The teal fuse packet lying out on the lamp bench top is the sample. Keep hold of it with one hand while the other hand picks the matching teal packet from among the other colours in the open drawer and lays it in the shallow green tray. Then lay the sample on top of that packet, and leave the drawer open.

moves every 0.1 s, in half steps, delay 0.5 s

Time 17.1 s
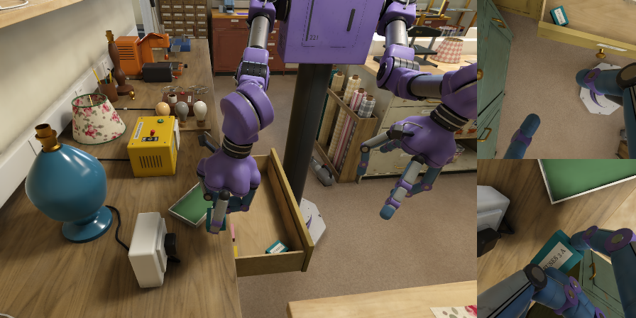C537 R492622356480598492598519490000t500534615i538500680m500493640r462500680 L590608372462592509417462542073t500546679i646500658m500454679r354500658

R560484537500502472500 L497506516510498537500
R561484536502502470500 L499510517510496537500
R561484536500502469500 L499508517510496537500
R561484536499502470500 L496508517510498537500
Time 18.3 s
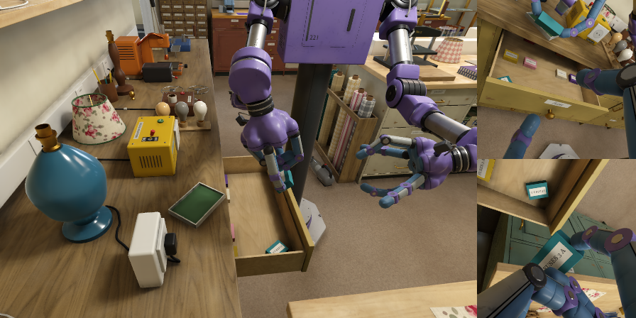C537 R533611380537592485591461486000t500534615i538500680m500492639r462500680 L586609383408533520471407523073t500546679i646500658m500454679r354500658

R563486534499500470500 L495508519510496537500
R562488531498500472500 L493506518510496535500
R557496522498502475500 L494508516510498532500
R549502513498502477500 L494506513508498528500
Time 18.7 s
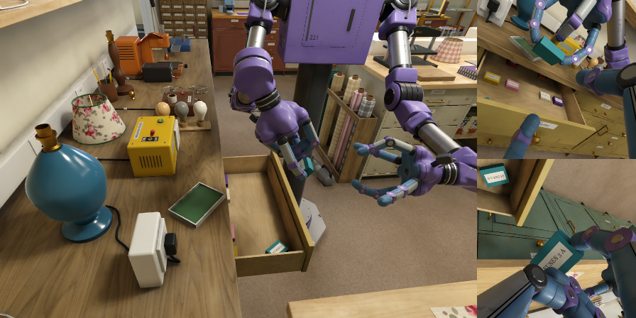C537 R546607387554583483582444486000t500534615i538500680m500493640r462500680 L585610387402506519497401515073t500546679i646500658m500454679r354500658

R533504504499500483500 L495504509505498519500
R517502501 L498502506502500510500
R506502500500500497500
hold
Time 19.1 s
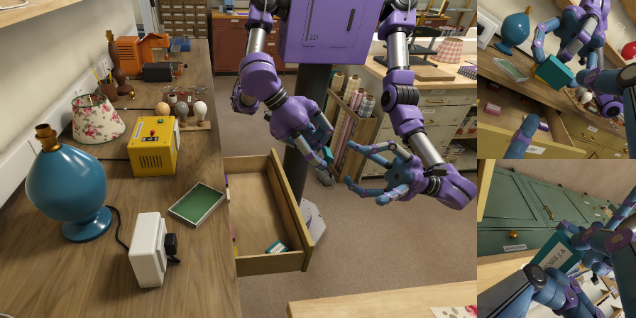C537 R560604394569570481569429486000t500534615i538500680m500493639r462500680 L584611391403480516522403509073t500546679i646500658m500454679r354500658

hold
hold
L493498502t500495500m500505500
L485496503502500501500
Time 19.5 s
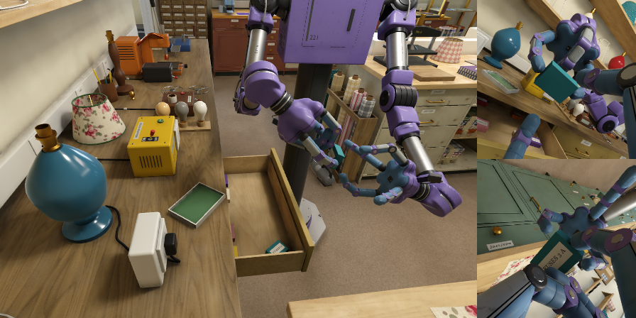C537 R566604395575564480562423486000t500534615i538500680m500493640r462500680 L584611392407467514534406506073t500546679i646500658m500454679r354500658

R500500500 L469490506502502501500t500495500m500505500
L458484507503502500500t500495500m500505500
L454484508t500495500m500505500
L461488506503500500500t500495500m500505500
L475492502t500495500m500505500
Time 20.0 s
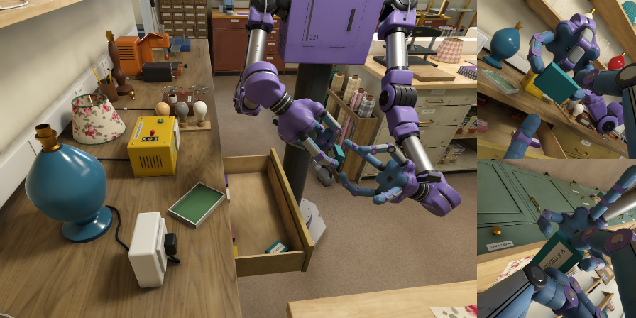C537 R566604395575563480562423486000t500534615i538500680m500493639r462500680 L583611392407467515534406506068t500544679i646500658m500456679r354500658

L486494501t500495500m500505500
Lt500495500m500505500
Lt500495500m500506500
Lt500495500m500506500
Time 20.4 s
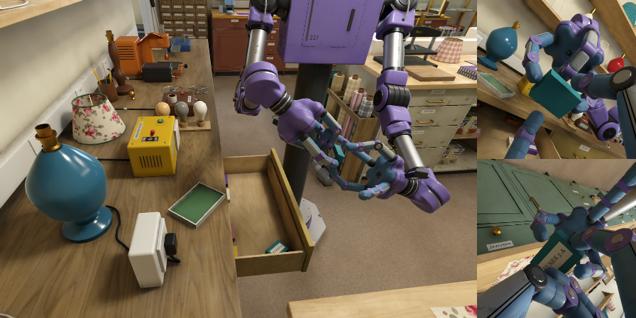C537 R566604395575563480562423486000t500534615i538500680m500493640r462500680 L574608394407467515534406504056t500537679i646500658m500462679r354500658

Lt500499500m500502499
Lt500492496i497500503m500513494r503500503
Lt500485491i492500506m500523487r507500506
Lt500480489m500530483r507500506
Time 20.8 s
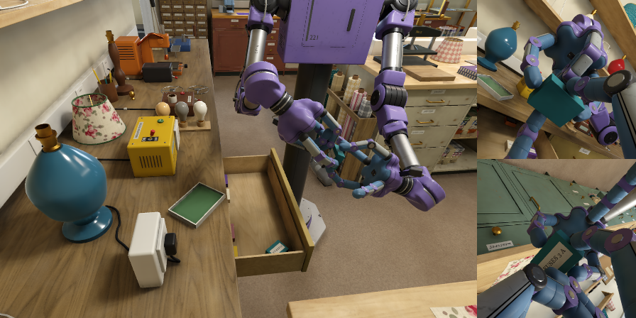C537 R566604395575563480562423486000t500534615i538500680m500493640r462500680 L571607394407467515534406503044t500531679i646500658m500467679r354500658

Li492500506m500529484r508500506
Li492500506r508500506
Li492500505r508500506
Li492500505r508500505
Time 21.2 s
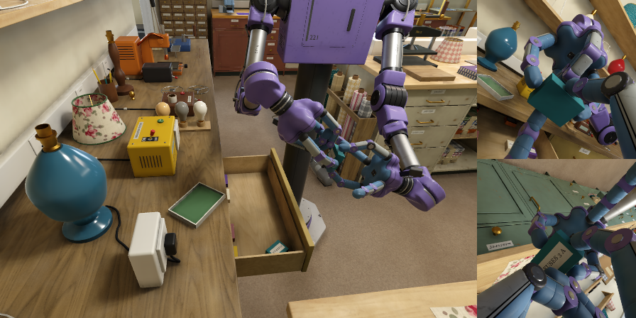C537 R566604395575563480562423486000t500534615i538500680m500492639r462500680 L571607394407467515534406503040t500529679i645500659m500469679r355500659

Li492500505r508500505
Li492500505r508500505
Rt500500507i507500500m500495491r495500499 Li491500505r508500504
Ri512500503 Li492500504
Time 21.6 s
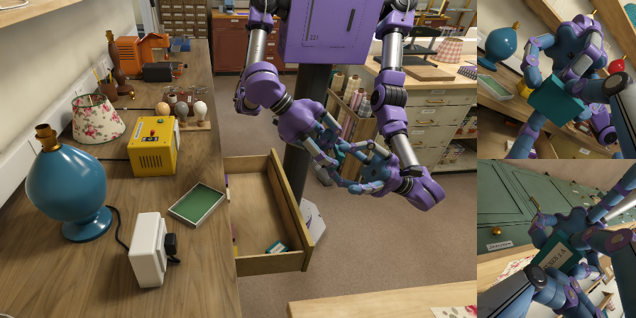C537 R566605395575563480562423486000t500534615i538500680m500493640r462500680 L571607394407467515534406503039t500528678i633500667m500470678r365500667

Ri512500503r495500499
Ri512500503r493500500 Li496500502r505500502
Rt500499504i512500502m500494492r493500500
Ri513500502r494500500
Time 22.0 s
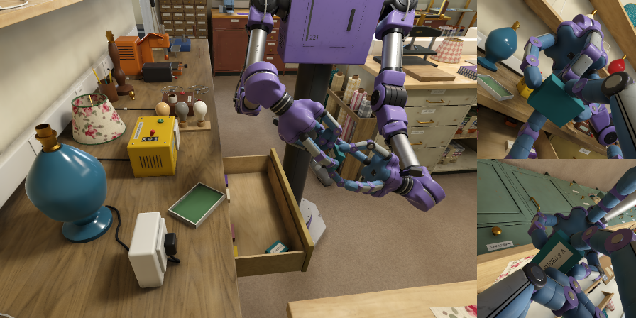C537 R566605395575563480562423486000t500534614i538500680m500492639r462500680 L571607394407467515534406503039t500528678i624500673m500470679r375500673

Ri513500501
Rt500499505i513500501
Ri513500500m500494491
Rt500499506i511500499
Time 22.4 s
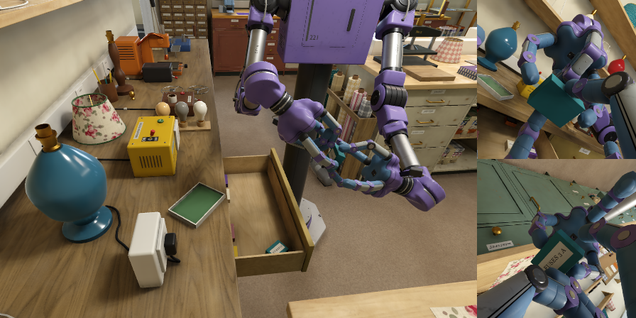C537 R566604395575563480562423486000t500535615i552500684m500493640r455500679 L572607394407467515534406503039t500528678i617500677m500470678r382500676

Rt500500507i509500499
Ri509500498
Ri509500498
Ri509500498
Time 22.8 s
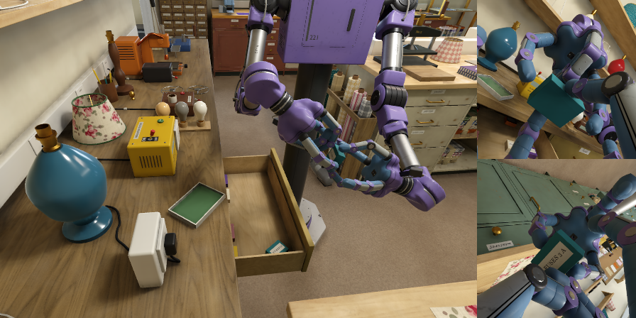C537 R566604395575563480562423486000t500535615i569500686m500493639r451500679 L572607394407467515534406503039t500528678i616500677m500470678r384500677

R494496500i510500498
R485490503i510500498
R462478508499502502500i509500498
R443470509498506506500i508500497
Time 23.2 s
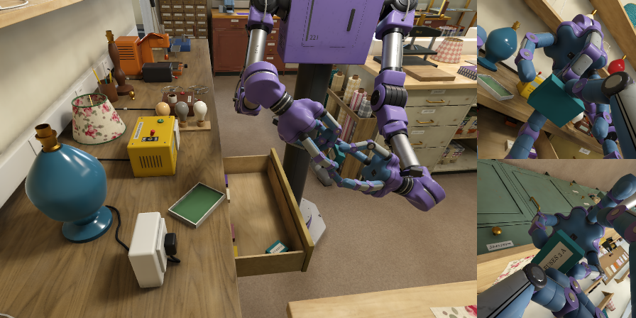C537 R566604395575563480562423486000t500535615i581500684m500493638r451500679 L572607394407467515534406503039t500528678i616500677m500470678r384500677

R430474499497512513500i506500498
R433488483495516519500
R444512458492520525500
R453534437491524529500
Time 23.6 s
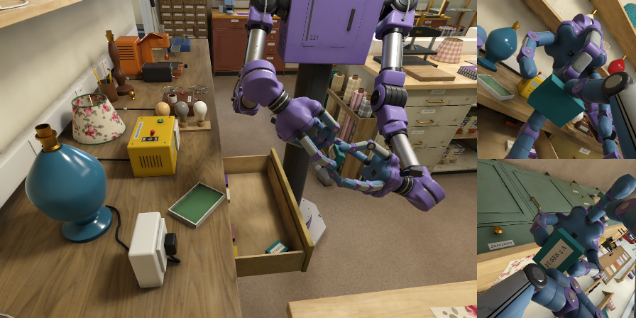C537 R564603396575564480562423486000t500535615i592500682m500493639r451500679 L572607394407467515534406503039t500528678i616500677m500470678r384500677

R461546425491526529500t500499507
R462550421490526531500
R463552419490526531500t500499507
R464554418490528531500
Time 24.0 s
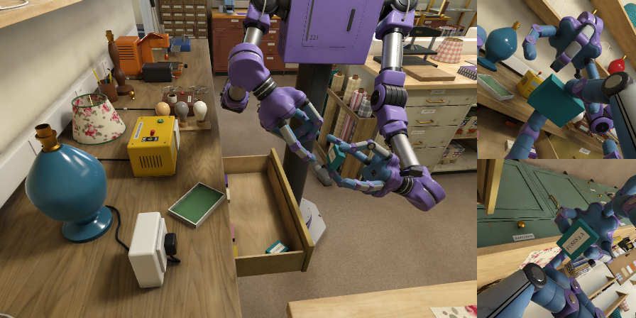C537 R550599393565570471569429483000t500536614i599500679m500493638r451500679 L572607394407467515534406503039t500528678i616500677m500470678r384500677

R464554418489528532500
R465552421489528532500
R466556425489526532500
R468560429490526531500t500499507
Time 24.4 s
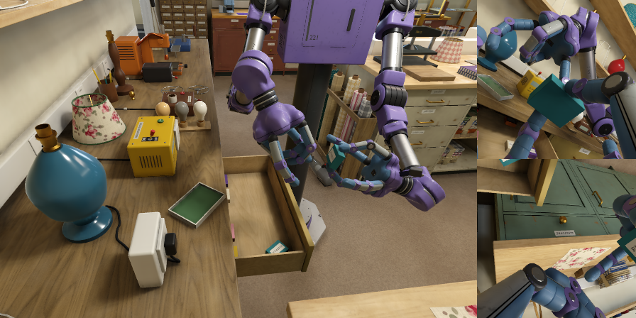C537 R540609377543579457578443474000t500535615i599500679m500493639r450500679 L571607394407467515534406503039t500528678i616500677m500470678r384500677

R480574446491522526500
R489586467490516521500t500499507
R496592486493510515500
R500584494
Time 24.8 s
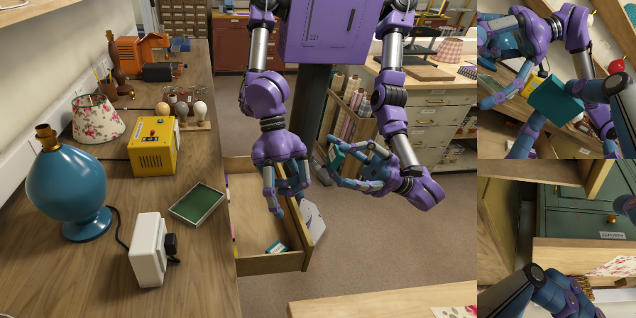C537 R532620359517583446582458462000t500536614i600500679m500493638r450500679 L572607394407467515534406503039t500528678i616500677m500470678r384500677

R503560500
R503534503
R503514503t500499506
Rt500499507
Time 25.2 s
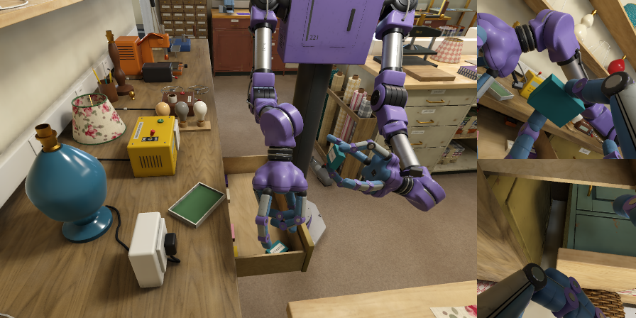C537 R526636349497581441583469453000t500535615i600500679m500493639r450500679 L572607394407467515534406503039t500528678i616500677m500470678r384500677

Rt500499507
hold
hold
Ri507500499
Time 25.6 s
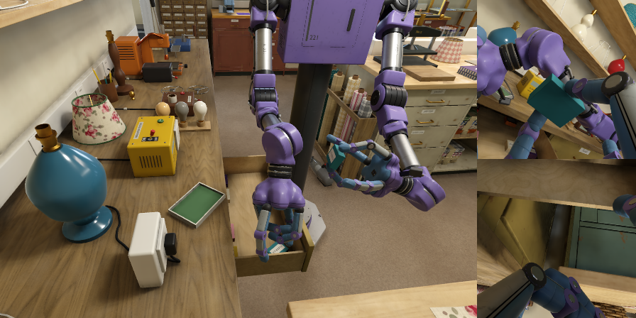C537 R526646349494580440583470452000t500535614i600500679m500493638r450500679 L572607394407467515534406503039t500528678i616500677m500470678r384500677

hold
Rt500499506i507500499
Rt500499507i506500499
Ri506500499
Ri506500498
Rt500499507i505500498
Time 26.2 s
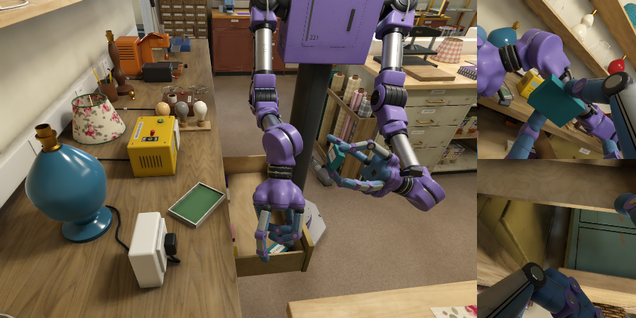C537 R527647349494580440583470452000t500535614i603500679m500492638r450500679 L572607394407467515534406503039t500528678i616500677m500470678r384500677

hold
hold
R500508500t500499506
R502520501t500499507
R503542503
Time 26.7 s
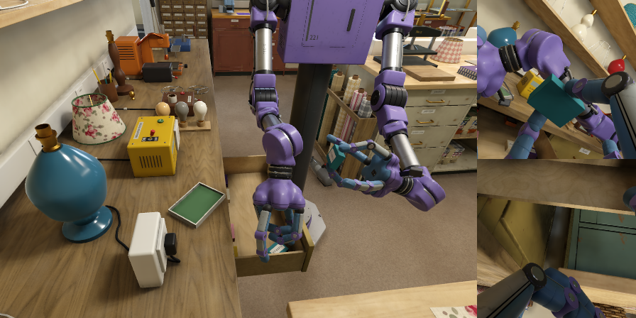C537 R527647349494580440583470452000t500535615i612500677m500493638r450500679 L572607394407467515534406503039t500528678i616500677m500470678r384500677

R503558503
R503562503t500499507
R502554501
R500536500
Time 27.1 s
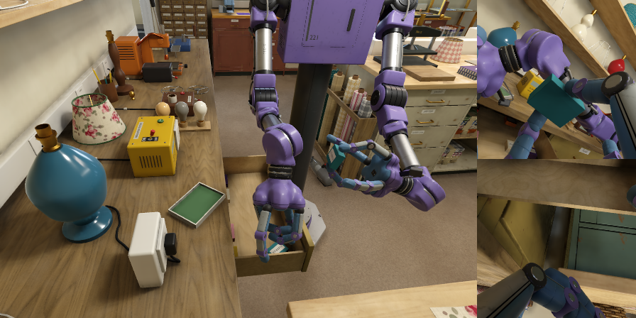C537 R527647349494580440583470452000t500535615i615500676m500493639r450500679 L572607394407467515534406503039t500528678i616500677m500470678r384500677

R500520500t500499506
R500516500t500499507
R500522500t500499507
R500520500
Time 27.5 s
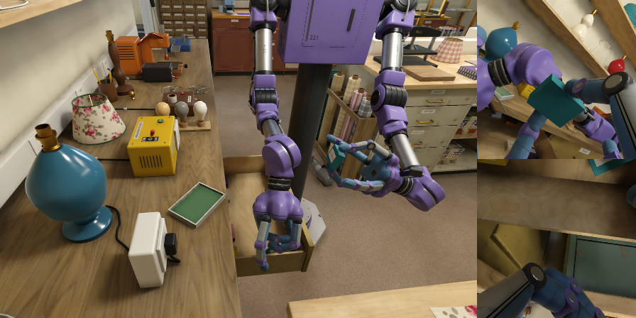C537 R527658349494580440583470452000t500535614i615500676m500493638r450500679 L571607394407467515534406503039t500528678i616500677m500470678r384500677

R500512500
R500506500
hold
Rt500499506
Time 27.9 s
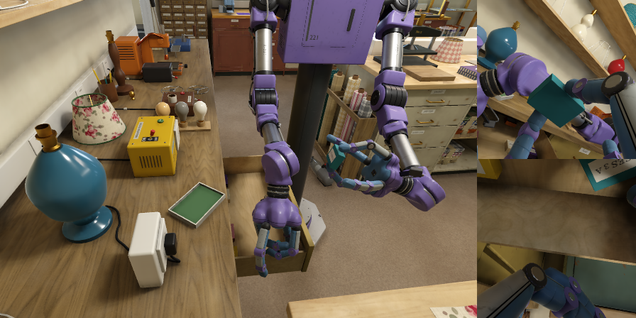C537 R527664349494580440583470452000t500535615i615500676m500493639r450500679 L572607394407467515534406503039t500528678i616500677m500470678r384500677

Rt500499507
hold
R497500503
R492500506t500499507
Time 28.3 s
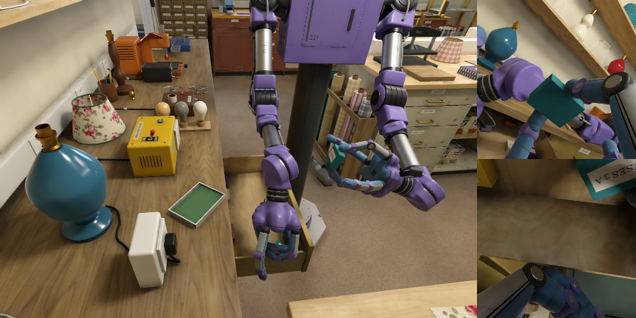C537 R527667349494580440583470452000t500535614i615500676m500492638r450500679 L572607394407467515534406503039t500528678i616500677m500470678r384500677

R483500511
R472500518
R467502524t500499506
R467500524t500499507
R469500521
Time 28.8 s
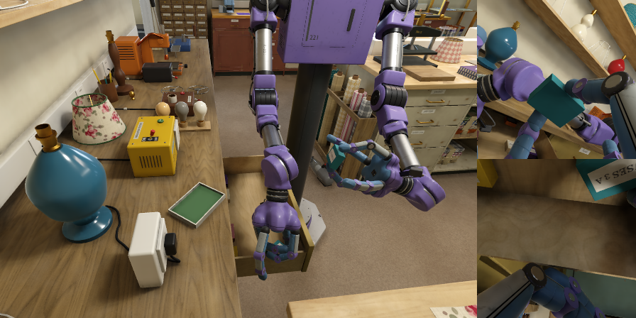C537 R527667349494580440583470452000t500535615i615500676m500493639r450500679 L572607394407467515534406503039t500528678i616500677m500470678r384500677

R477500515
R488498508t500499507
R496490502
R500476506503502497500
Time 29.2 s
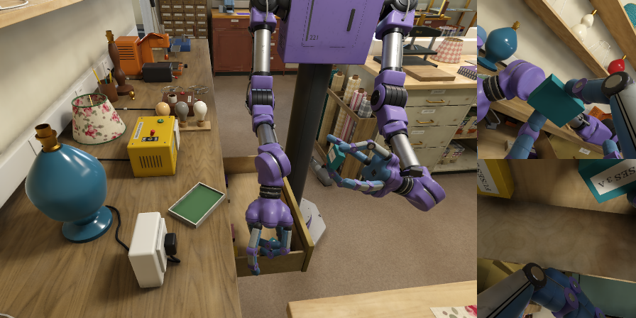C537 R522667353494580440583470452000t500535615i615500676m500493639r450500679 L572607394407467515534406503039t500528678i616500677m500470678r384500677

R503460518506504492500t500499506
R503454539510504485500t500499507
R501458564516504477500t500499507
R499468567518504479500
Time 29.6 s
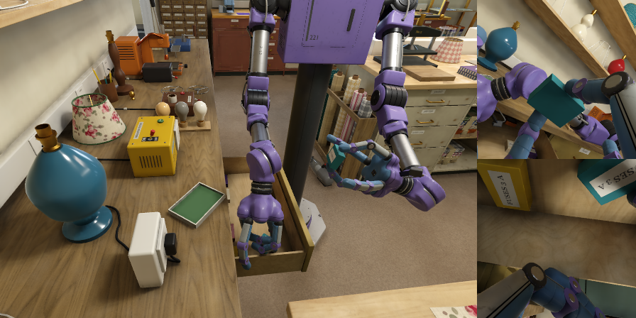C537 R517667356494580440583470452000t500535614i615500676m500493638r450500679 L572607394407467515534406503039t500528678i616500677m500470678r384500677

R500478547513502485500
R501490527508502491500
hold
Rt500499506
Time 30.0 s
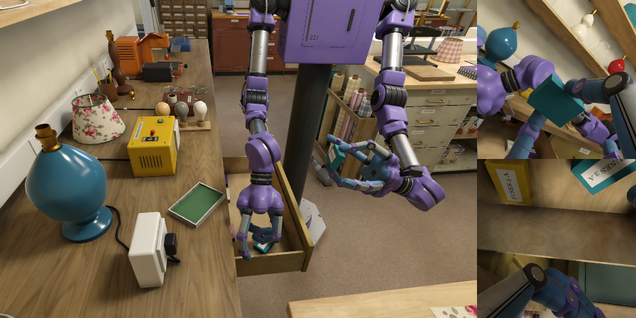C537 R518660361498582443580467449000t500535615i615500676m500493639r450500679 L572607394407467515534406503039t500528678i616500677m500470678r384500677

Rt500499507
hold
Ri492500503
Rt500499507i488500505
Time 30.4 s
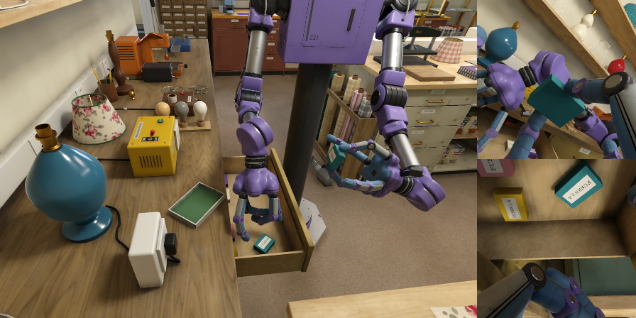C537 R518655371506587450575463444000t500535614i615500676m500492638r450500679 L572607394407467515534406503039t500528678i616500677m500470678r384500677

Ri488500504
Ri487500504
Rt500499506i487500503
Rt500499507i487500503
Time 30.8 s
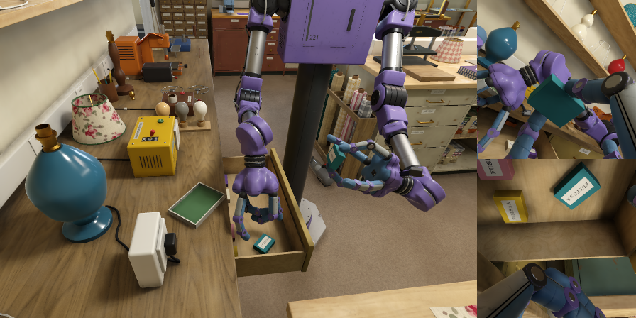C537 R518655372506587451574463444000t500535615i615500676m500493639r450500679 L572607394407467515534406503039t500528678i616500677m500470678r384500677

Rt500499507i487500502
Ri487500502
Ri487500502
Ri487500501
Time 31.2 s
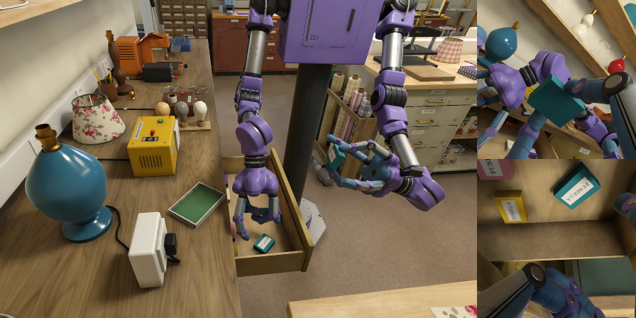C537 R518655372506587451574463444000t500535615i599500681m500493638r450500679 L572607394407467515534406503039t500528678i616500677m500470678r384500677

Ri487500501
Rt500499506i487500500
Rt500499507i489500500
Ri492500499
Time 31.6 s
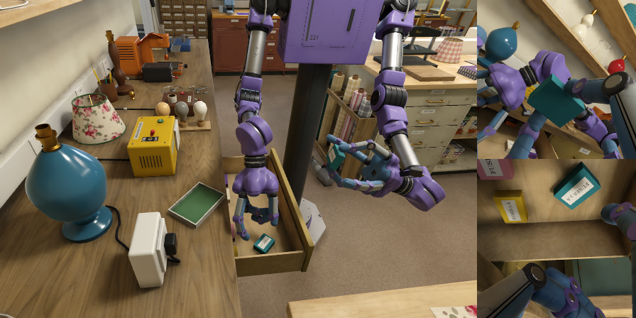C537 R518655372506587451574463444000t500535615i583500684m500493639r450500679 L572607394407467515534406503039t500528678i616500677m500470678r384500677

R502502501503500500500i495500499
R503504503504498498500t500499507i496500499
R508506509510498498500i496500499
R514512517520496498500i496500499
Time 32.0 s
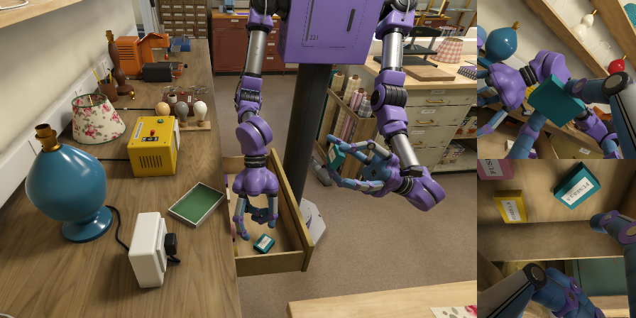C537 R518655372506587451574463444000t500535615i567500685m500493639r450500679 L572607394407467515534406503039t500528678i616500677m500470678r384500677

R523518522529494496500t500499505i497500498m500494491
R527526527535492496500i497500498
R525532523535492496500i497500498
R518540515534494494500t500499506i496500498
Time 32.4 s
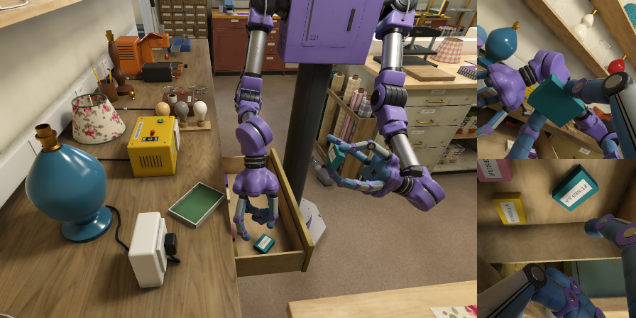C537 R518655372507588453574464444000t500535615i560500684m500493639r450500679 L572607394407467515534406503039t500528678i616500677m500470678r384500677

R512544507527496496500t500499507i496500498
R507548501517496499500i496500498
R504550498508498499500
R503550497t500499504m500494491
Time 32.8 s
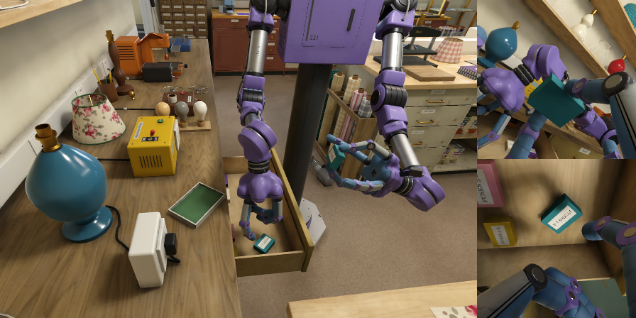C537 R523660378511596472576474441000t500535615i556500682m500493640r450500679 L571607394407467515534406503039t500528678i616500677m500470678r384500677

R504546498
R504540498
R501532498
R501520498t500499505m500494491
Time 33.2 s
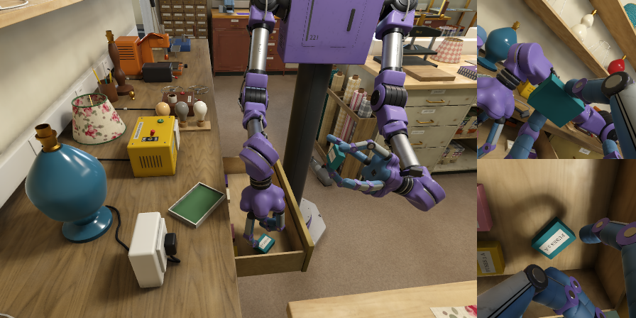C537 R525670380513598489578483440000t500535615i551500679m500493639r450500679 L572607394407467515534406503039t500528678i616500677m500470678r384500677

Rt500500506
R500502500t500500507
hold
hold
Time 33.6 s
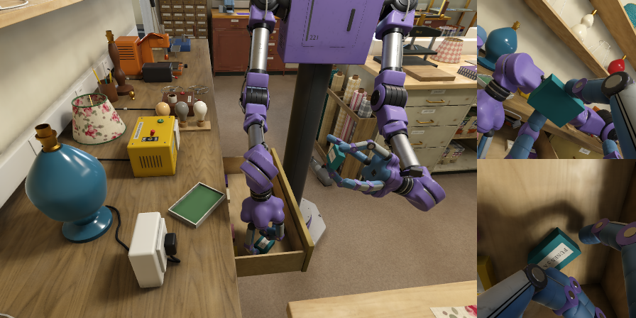C537 R526679379514599490578483439000t500535615i550500679m500493639r450500679 L572607394407467515534406503039t500528678i616500677m500470678r384500677

Rt500499504m500494492
Ri494500501r505500501
Ri495500501
Ri494500501r506500501
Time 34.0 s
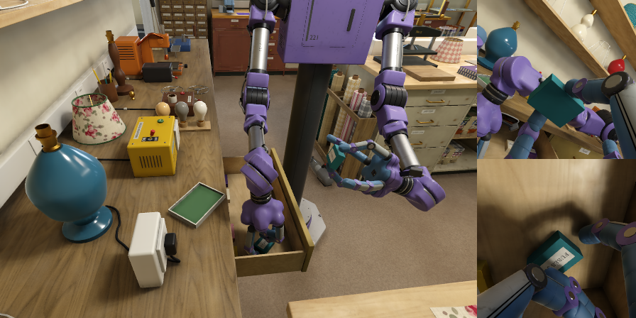C537 R526681379514598489578483439000t500535615i550500679m500493639r450500679 L572607394407467515534406503039t500528678i616500677m500470678r384500677

Rt500499506i493500500m500494492r507500500
Ri492500499m500494491r508500499
Rt500500507i492500499r508500499
hold
Ri494499499r506500499
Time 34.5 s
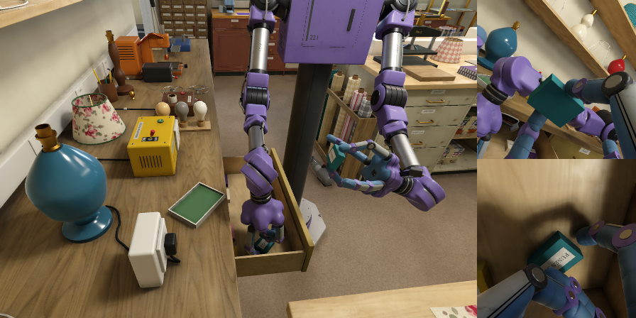C537 R526681379514598489578483439000t500535615i546500680m500493639r454500680 L572607394407467515534406503039t500528678i616500677m500470678r384500677

Rt500499504i491499497m500494491r509500497
Ri489499497r511501496
Ri489499496r512501496
Ri489499496
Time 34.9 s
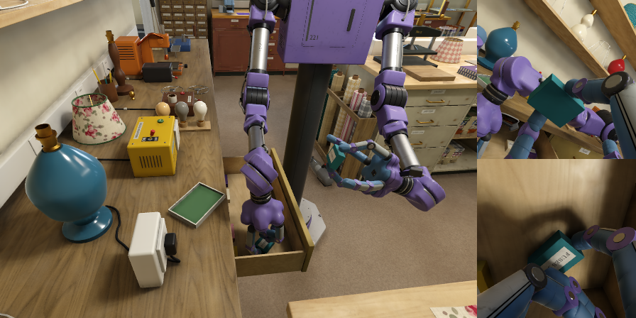C537 R526681379514598489578483439000t500535615i539500680m500493639r462500680 L572607394407467515534406503039t500528678i616500677m500470678r384500677

Rt500499506i488500496
hold
R500496500
R499490502
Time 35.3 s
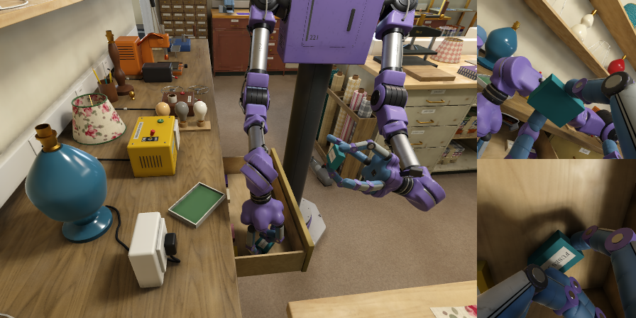C537 R526681379514598489578483439000t500535615i537500680m500493639r463500680 L572607394407467515534406503039t500528678i616500677m500470678r384500677

R499470502
R496444502
R495418503
R492402506
R493392505
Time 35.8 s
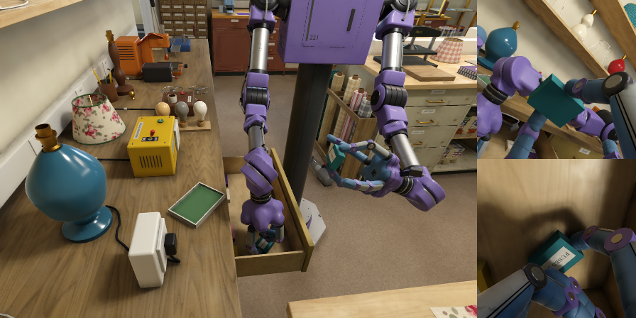C537 R526681379514598489578483439000t500535615i537500680m500493639r463501680 L572607394407467515534406503039t500528678i616500677m500470678r384500677

R493390505
R491392505503496500500
R486394504503494500500
R471410504503494500500
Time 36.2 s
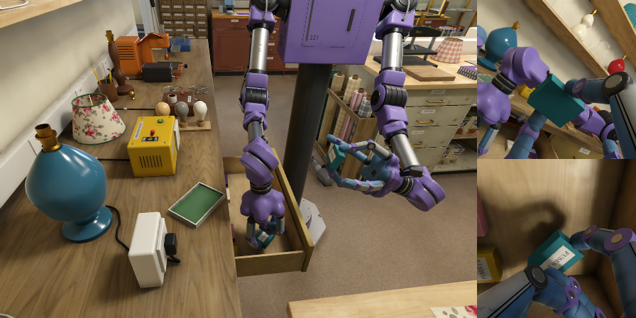C537 R525670380513598489578482439000t500535615i537500680m500493639r463501680 L572607394407467515534406503039t500528678i616500677m500470678r384500677

R448430506501494498500
R421454507501492498500
R403470507503492500500
R394480508503492500500
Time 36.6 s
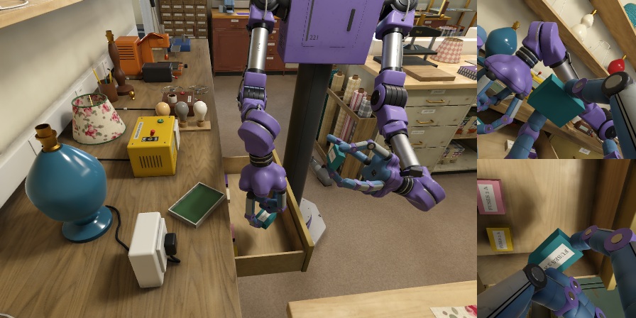C537 R524647381513598488578482440000t500535615i537500680m500493639r463501680 L572607394407467515534406503039t500528678i616500677m500470678r384500677

R391482508501492498500
R391484508501492498500
R394486508500494500500
R408496507499494502500
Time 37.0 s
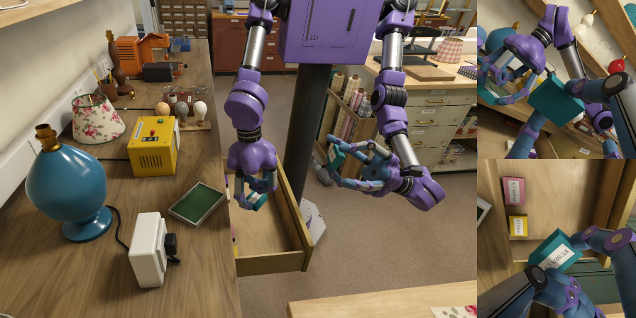C537 R513632382514598489581482444000t500535615i537500680m500493639r463501680 L572607394407467515534406503039t500528678i616500677m500470678r384500677

R428508505499494502500
R453516503500496500500
R477516502500498500500
R493512502
